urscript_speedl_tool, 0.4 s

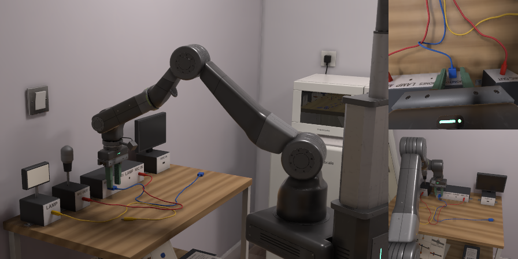R -269 610 1829, 0 100 0, -48 0 -88, 33. Base. Camera 667, 0 22 97, 100 -1 0

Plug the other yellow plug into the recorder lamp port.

speedl(in_tool([0.145, 0.120, -0.039, 0.00, 0.00, -0.48]), a=5)
rq_move(194)
set_base([0.000, 0.000, 0.000])
